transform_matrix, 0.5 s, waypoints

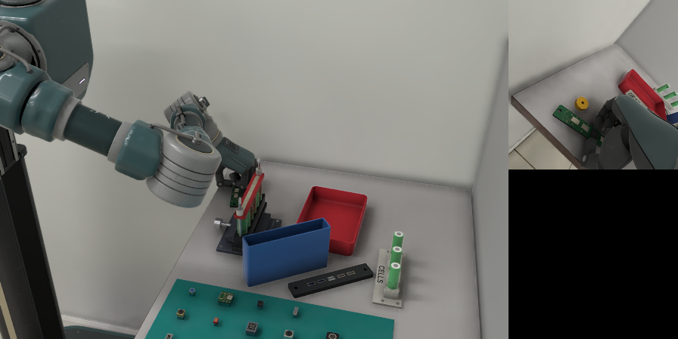R 383 181 797, 0 0 -100, 99 15 0, 10, tips 18 28 106, 18 63 108, 6 43 74, -10 40 66, -21 39 60. Base. Camera 655 -917 1568, -18 83 -54, 98 21 0
matrix: -0.148 0.989 -0.001 0.383 0.989 0.148 0.002 0.181 0.002 -0.001 -1.000 0.797; gripper: 0.010; thumb: 0.018 0.028 0.106; index: 0.018 0.063 0.108; middle: 0.006 0.043 0.074; ring: -0.010 0.040 0.066; little: -0.021 0.039 0.060
base: 0.000 0.000 0.000

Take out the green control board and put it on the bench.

matrix: -0.148 0.989 -0.001 0.383 0.989 0.148 0.002 0.181 0.002 -0.001 -1.000 0.796; gripper: 0.000; thumb: 0.017 0.033 0.105; index: 0.018 0.057 0.106; middle: 0.006 0.043 0.071; ring: -0.010 0.040 0.063; little: -0.020 0.039 0.057
